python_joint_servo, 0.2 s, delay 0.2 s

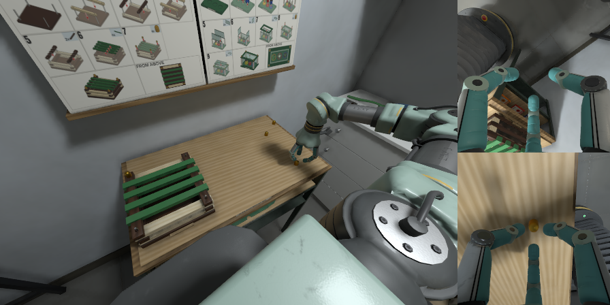R joints 92 95 -105 103 -121 92 28, 313 -572 194, 0 -1 -100, -69 72 0, 31, tips 0 -23 147, 20 12 146, -21 12 147. L joints 119 88 -113 134 133 -114 -23, 300 401 297, 0 0 -100, 29 96 0, 49, tips 0 33 147, 28 -17 146, -28 -16 147. Torso joints 428. Base. Head -34 46. Camera 90 -46 715, 57 -39 -72, -57 -82 0
right.servo_j([1.605, 1.651, -1.838, 1.803, -2.116, 1.611, 0.490])
right.gripper.move(0.031)
right.move_thumb(0.000, -0.023, 0.147)
right.move_index(0.020, 0.012, 0.146)
right.move_middle(-0.021, 0.012, 0.147)
left.servo_j([2.085, 1.529, -1.976, 2.331, 2.322, -1.998, -0.409])
left.gripper.move(0.049)
left.move_thumb(0.000, 0.033, 0.147)
left.move_index(0.028, -0.017, 0.146)
left.move_middle(-0.028, -0.016, 0.147)
torso.move(0.428)
base.move(0.000, 0.000, 0.000)
head.move(-0.601, 0.798)

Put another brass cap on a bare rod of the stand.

right.servo_j([1.592, 1.646, -1.856, 1.799, -2.095, 1.563, 0.500])
right.move_thumb(0.000, -0.022, 0.147)
right.move_index(0.021, 0.013, 0.147)
right.move_middle(-0.022, 0.012, 0.147)
left.move_index(0.028, -0.017, 0.147)
left.move_middle(-0.028, -0.017, 0.147)
head.move(-0.600, 0.797)
